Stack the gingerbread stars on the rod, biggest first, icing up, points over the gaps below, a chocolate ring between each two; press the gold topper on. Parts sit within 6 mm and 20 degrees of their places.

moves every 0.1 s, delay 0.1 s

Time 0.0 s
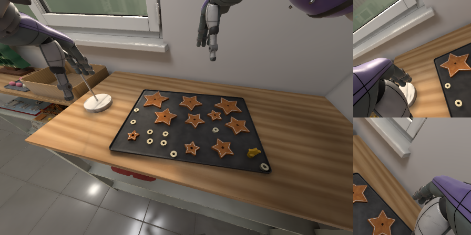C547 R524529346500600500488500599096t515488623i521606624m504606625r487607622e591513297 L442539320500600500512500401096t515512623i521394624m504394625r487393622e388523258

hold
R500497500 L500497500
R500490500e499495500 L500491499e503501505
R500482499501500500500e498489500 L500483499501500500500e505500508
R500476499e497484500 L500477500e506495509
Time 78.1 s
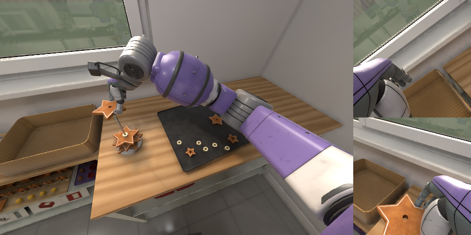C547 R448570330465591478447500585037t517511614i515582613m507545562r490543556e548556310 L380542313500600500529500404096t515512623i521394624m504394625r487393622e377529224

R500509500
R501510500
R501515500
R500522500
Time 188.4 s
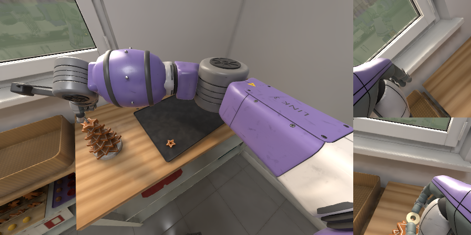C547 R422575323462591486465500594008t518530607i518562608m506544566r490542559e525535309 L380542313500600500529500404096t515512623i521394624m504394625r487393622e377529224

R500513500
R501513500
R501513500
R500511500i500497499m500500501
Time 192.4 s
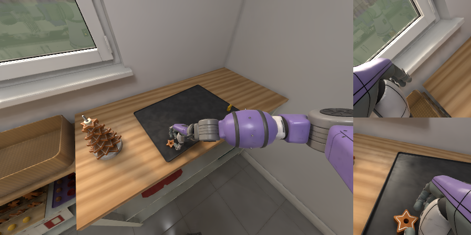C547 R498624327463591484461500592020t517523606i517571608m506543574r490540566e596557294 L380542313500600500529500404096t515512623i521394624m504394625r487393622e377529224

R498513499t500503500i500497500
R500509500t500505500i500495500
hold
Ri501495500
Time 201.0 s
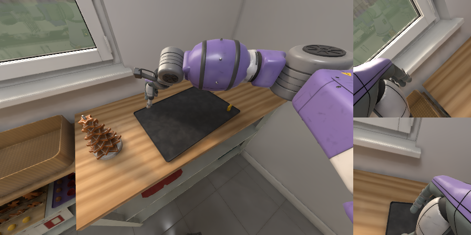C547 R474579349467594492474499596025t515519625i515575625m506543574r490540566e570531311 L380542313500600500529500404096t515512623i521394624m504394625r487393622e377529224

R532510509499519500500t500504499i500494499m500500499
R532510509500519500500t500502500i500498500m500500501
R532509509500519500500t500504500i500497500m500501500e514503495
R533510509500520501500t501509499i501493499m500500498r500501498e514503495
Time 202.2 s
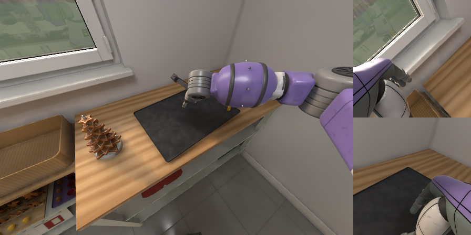C547 R517592363469593522557500582023t515520624i515573625m506544574r490540566e587538304 L380542313500600500529500404096t515512623i521394624m504394625r487393622e377529224

R531511509500519501500e504505497
R531509510501519501500
R531510509501519500500
R531509509500519500500
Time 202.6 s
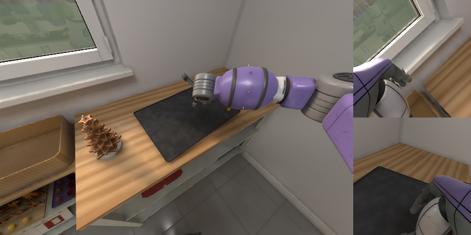C547 R531596367476592530578500562023t515520624i515573625m506544574r490540566e589540303 L380542313500600500529500404096t515512623i521394624m504394625r487393622e377529224

R532510509500520500500
R531510509501519500500e499503500
R531510509501519500500
R531508510501519500500
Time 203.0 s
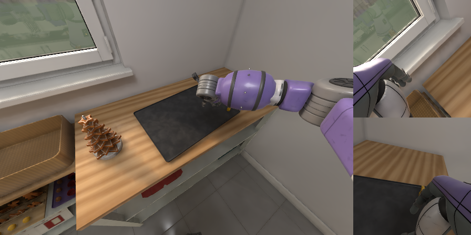C547 R546600371485592537593500537023t515520624i515573625m506544574r490540566e590543302 L380542313500600500529500404096t515512623i521394624m504394625r487393622e377529224

R531509510501519500500
R530509509501519499500
R530510509500519499500
R530510510500519500500e492503504
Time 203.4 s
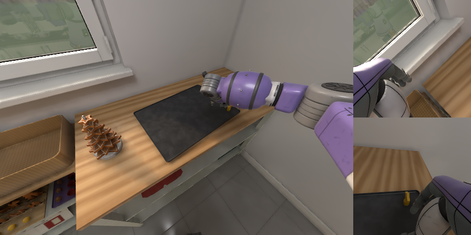C547 R560604376497591540600500508023t515520624i515573625m506544574r490540566e588546303 L380542313500600500529500404096t515512623i521394624m504394625r487393622e377529224

R530509510501518500500
R528507509501517500500
R525507507500515500500
R514504505500509500500
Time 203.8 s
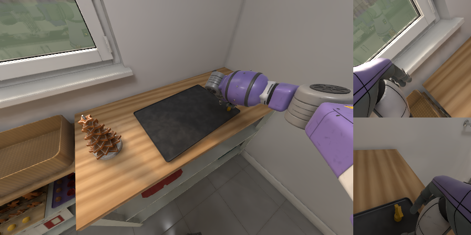C547 R574608379507591540598501480023t515520624i515573625m506544574r490540566e585547304 L380542313500600500529500404096t515512623i521394624m504394625r487393622e377529224

hold
R500500500
hold
R502501501
R510504507
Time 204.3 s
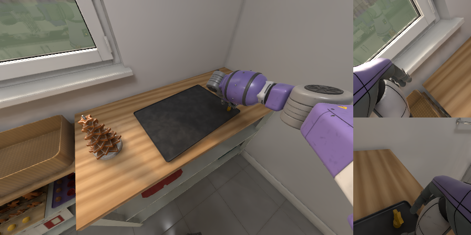C547 R576609380510591540597500476023t515520624i515573625m506544574r490540566e583548305 L380542313500600500529500404096t515512623i521394624m504394625r487393622e377529224

R518507512
R517510511
R512512507
R507514504
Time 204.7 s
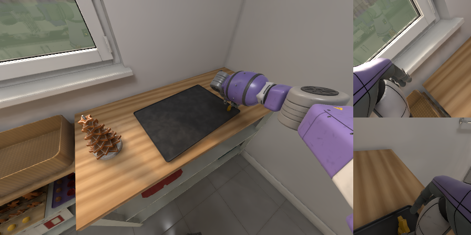C547 R582612384509591539597501476023t515520624i515573625m506544574r490540566e581550305 L380542313500600500529500404096t515512623i521394624m504394625r487393622e377529224

R502515502
R499516501
R500516500
R500515500
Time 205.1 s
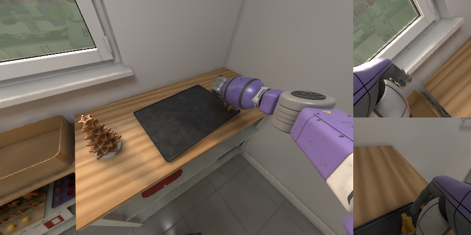C547 R583618385509591539597500476023t515520624i515573625m506544574r490540566e579553305 L380542313500600500529500404096t515512623i521394624m504394625r487393622e377529224

R500512501
R500506501
R500502499
hold
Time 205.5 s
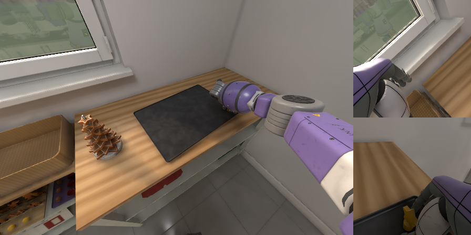C547 R583623386510591540597500476023t515520624i515573625m506544574r490540566e576556305 L380542313500600500529500404096t515512623i521394624m504394625r487393622e377529224

R500501500t500503500i500498500
Rt499505500i500496500
hold
Rt499505500i500496500
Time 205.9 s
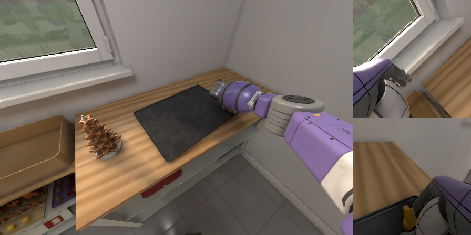C547 R583623386509591540597501476020t516522624i515571625m506543574r490540566e576556305 L380542313500600500529500404096t515512623i521394624m504394625r487393622e377529224

Rt499505500i500496500
Rt499505500
Rt499505500i500496500
Rt499506499i500496500
Rt499506499
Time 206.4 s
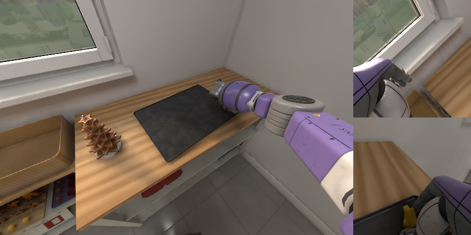C547 R583623386509591540597501476013t516526625i516566625m506543574r490540566e576556305 L380542313500600500529500404096t515512623i521394624m504394625r487393622e377529224

Rt499506499i500496500
Rt499504500i500496500
Ri500496500
Rt499500500i500498500
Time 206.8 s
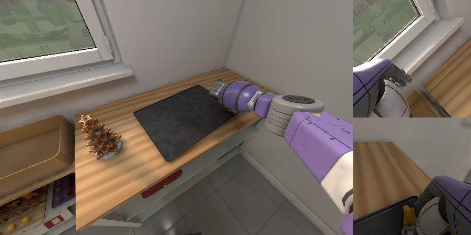C547 R583623386510591540597500476007t516531624i516563626m506543574r490540566e576556305 L380542313500600500529500404096t515512623i521394624m504394625r487393622e377529224

Rt500506498i501493498m500500499r500500498
Rt501511496i502489496m500500497r500500497
Rt501513495i502487495
R500501500t501514496i502487496m500500497r500500497
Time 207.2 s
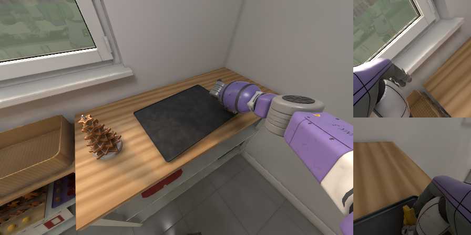C547 R583623386509591540597500476005t516532624i516561625m506544572r490540564e576556305 L380542313500600500529500404096t515512623i521394624m504394625r487393622e377529224

Rt500509498i501492498m500500497r500500497
R500501500t500508498i501494498m500500497
Rt500509498i501492498m500500497r500500497
Rt500511497i501490497m500500497
Rt500512496i501488496m500500497r500501497
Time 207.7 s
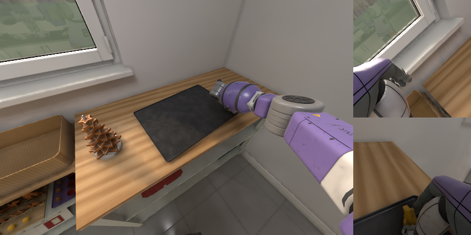C547 R583623386510591540597500476005t516533624i516561625m507544568r490540560e576556305 L380542313500600500529500404096t515512623i521394624m504394625r487393622e377529224

Rt501513496i502487496m500500497r500501497
R500500500t501513496m500500497e499496501
R500490500r500501498
R497479500500498500500t500511497i501489497m500501498
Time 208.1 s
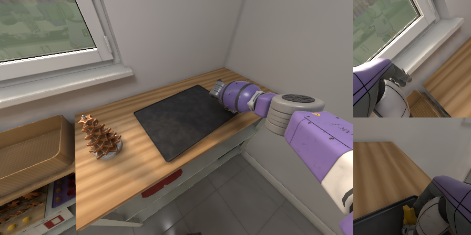C547 R583623385510591540597500476004t516533624i516561625m507544564r490541557e576555306 L380542313500600500529500404096t515512623i521394624m504394625r487393622e377529224

R487474495500492500500t500506498i500493498r500502499
R476475490500487500500t500505499i500495498m500501500r500501500
R470480488500484500500i501494498m500500501r500500501
R467486488500482500500t501508498i501492498e516490495
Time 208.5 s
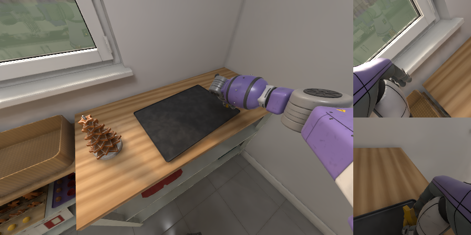C547 R576613383504591541599500490006t515532624i515561625m507545563r490543556e584550304 L380542313500600500529500404096t515512623i521394624m504394625r487393622e377529224

R466488487500481500500t501510497i501491497e513490496
R467488487499481500500t501511497i501490497m500500499r500501499
R467488487499481500500t502512496i502488496
R466489488500481500500t501511497i501490497
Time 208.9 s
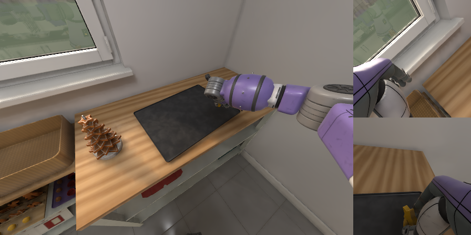C547 R560607377493591540598500519005t515533624i515561625m507545563r490543556e590546302 L380542313500600500529500404096t515512623i521394624m504394625r487393622e377529224

R466488488500481500500t501506498i501494498
R467488488500482501500i501495499m500500501r500499501e504492499
R467488488500482501500e502491500
R466488487500481500500m500500502r500499502e501493501
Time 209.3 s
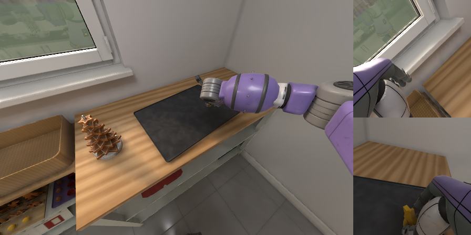C547 R545601371481591537589500545006t516532624i516562625m507545563r490543556e592544301 L380542313500600500529500404096t515512623i521394624m504394625r487393622e377529224

R466489487499481500500t500505499e500494501
R466489488499481500500e498495502
R465487489500481501500e498494502
R466489488500481500500e497495503
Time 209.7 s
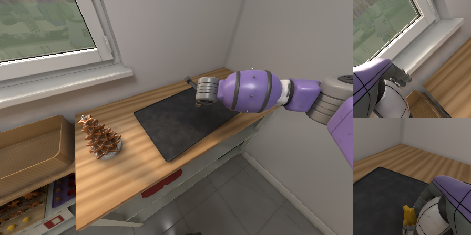C547 R530596365472591529572500569006t516532624i516562626m507545565r490542558e592541302 L380542313500600500529500404096t515512623i521394624m504394625r487393622e377529224

R466487488500481500500e496494503
R466488487500481501500e495494503
R465487488500481501500e494493504
R466489488500482500500e492494505
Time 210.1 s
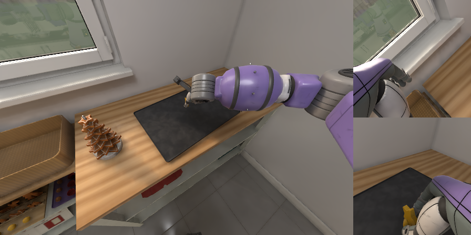C547 R514591360465591520550500587006t515532624i516562626m507545565r490542558e590538303 L380542313500600500529500404096t515512623i521394624m504394625r487393622e377529224

R466488488500482500500e491494505
R465488488500481500500e489494506
R466489488499481500500e489494506
R467488489500481500500e489494506
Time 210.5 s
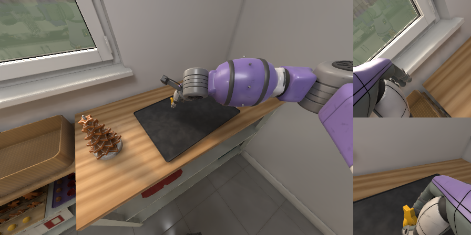C547 R498586354461592509523500597006t515532624i516562626m507545565r490542558e585535306 L380542313500600500529500404096t515512623i521394624m504394625r487393622e377529224

R466487489500481501500t501506499e487493506
R465488488500481501500e485494506
R464487488500482500500e483493506
R466489488500482500500e482493506
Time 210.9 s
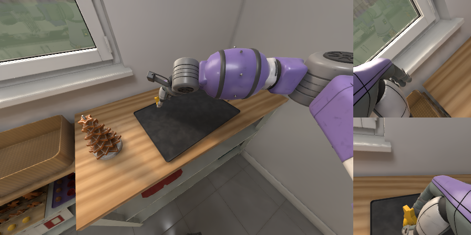C547 R483580348460591498494500600006t516532624i516562626m507545565r490542558e579532308 L380542313500600500529500404096t515512623i521394624m504394625r487393622e377529224

R465488488500481501500
R465488488500481500500t501506498i501493498
R465488489500482500500t501505498i501494498
R465488488500482501500
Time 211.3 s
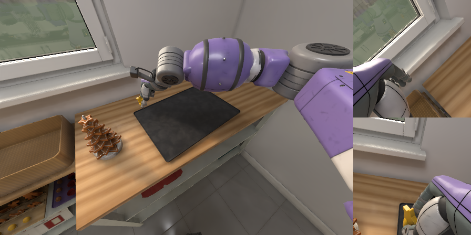C547 R467575342462592486466500594005t516533624i516562625m507545565r490542558e570530311 L380542313500600500529500404096t515512623i521394624m504394625r487393622e377529224

R465488488500481501500e475493504
R465488488500481500500
R464488488500481500500
R464490487500481500500
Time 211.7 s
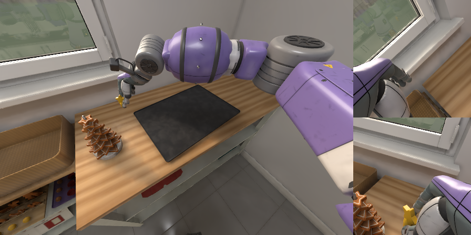C547 R452570337467591476441500581006t516532624i516561625m507545565r490542558e559527313 L380542313500600500529500404096t515512623i521394624m504394625r487393622e377529224

R465493487500482500500
R466496487500482500500
R468499487500483500500
R472500488500486501500
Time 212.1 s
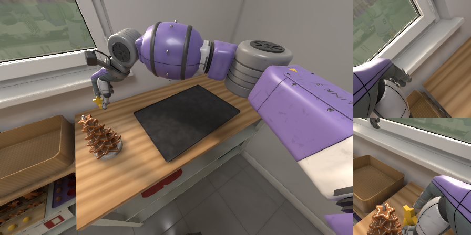C547 R437567331476591467421501561006t516532624i516561625m507545565r490542558e543529313 L380542313500600500529500404096t515512623i521394624m504394625r487393622e377529224

R484500493501492501500t500506499i500495499
hold
hold
Ri501494498
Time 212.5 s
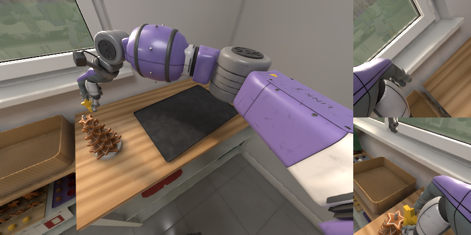C547 R431567328478591466415500553006t516532624i515562625m507545565r490542558e534531312 L380542313500600500529500404096t515512623i521394624m504394625r487393622e377529224

hold
hold
R487500494499500500500
R476500488e478497495
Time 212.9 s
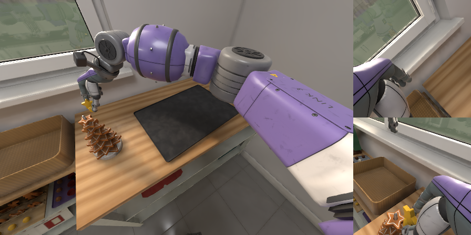C547 R431567328478591466415500553006t516532624i516562625m507545565r490542558e535532312 L380542313500600500529500404096t515512623i521394624m504394625r487393622e377529224

R479502489499499501500e480498496
R488504494
R496506498
R500509499
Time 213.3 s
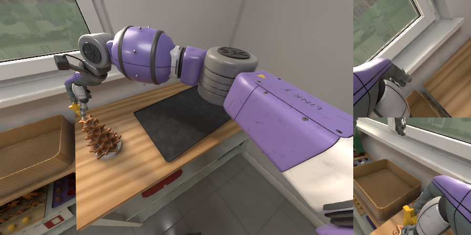C547 R423568324478591464414500552006t516532624i516562625m507545565r490542558e528531310 L380542313500600500529500404096t515512623i521394624m504394625r487393622e377529224

R500509500
R499508500
R500505500
hold
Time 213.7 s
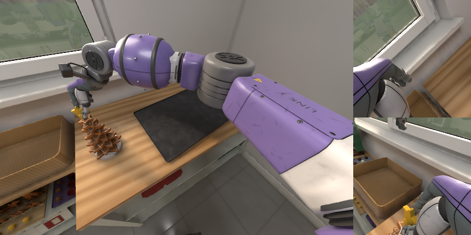C547 R423572324478591464415500552006t516532624i516561625m507545565r490542558e527533310 L380542313500600500529500404096t515512623i521394624m504394625r487393622e377529224

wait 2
Rt500503499i500497499
R500499500500501499500t501500500i500499500
R500497499500508499500t500499500i500501500
R499496498501515499500t500498500i500502500
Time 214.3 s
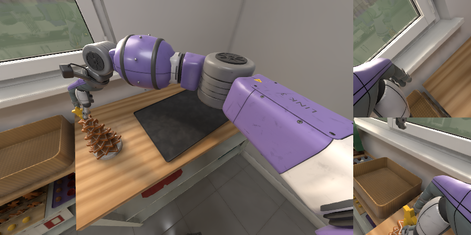C547 R423572324478591464415500552006t516532624i515562625m507545565r490542558e527533310 L380542313500600500529500404096t515512623i521394624m504394625r487393622e377529224

R500496498501518500500t500498500i500502500
R501496499501519500500t500497500i500503500
R502497499500519500500t500493500i500507500m500499503r500499503
R501497499500519500500t499493500m500499505r500499505e499494499
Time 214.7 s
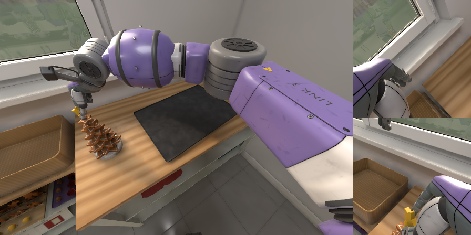C547 R423570323471591472431500572010t516529624i516564625m507545565r490542558e530527310 L380542313500600500529500404096t515512623i521394624m504394625r487393622e377529224

R500497499500518500500m500501504r500498506
R500496498500518500500t499504500i499497500m499500507r500499506
R500497498500519500500i500498500
R500497498500518500500t500510498i500493499m500499502r500501500
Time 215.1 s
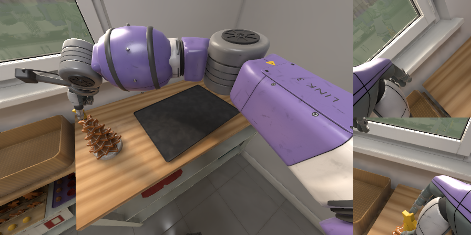C547 R423569323464591481453499588019t515523624i515570625m507544570r490540564e528524310 L380542313500600500529500404096t515512623i521394624m504394625r487393622e377529224

R500499499500511500500t500504500i500497500m500500501r500500501
R500501500t500504500i500496500
R501502501t500501501i500498501
R501502500t500503500i500496500m500500501
